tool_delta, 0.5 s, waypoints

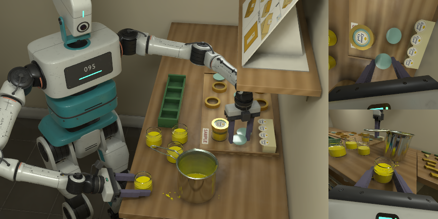R -88 1268 1171, 90 34 28, 29 0 -96, 67. L 288 1221 1377, 0 100 0, 98 0 21, 60. Base. Camera 1290, -1 61 79, 100 1 0

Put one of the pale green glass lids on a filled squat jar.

R500500500500500500487 L471404431501501500492 B500500500
